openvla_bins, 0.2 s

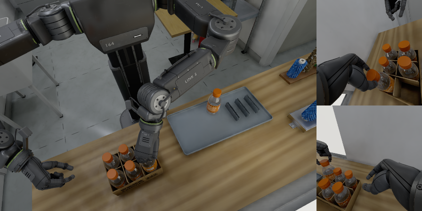R -263 200 537, 66 18 73, 40 74 -54, 6, tips 13 26 104, 13 52 105, 5 37 62, -8 34 56, -18 33 50. L -39 154 563, 7 55 83, 29 -81 51, 16, tips 13 -19 104, 12 -57 106, 6 -37 55, -9 -35 49, -18 -35 44. Base. Camera 1610, -9 -55 -83

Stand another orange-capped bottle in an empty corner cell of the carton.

128 128 128 128 128 128 20 128 128 128 128 128 128 128 128 128 128 128 128 128 128 128 129 135 139 128 128 128 2 128 128 128 128 128 128 128 128 128 128 128 128 128 128 128 128 128 128
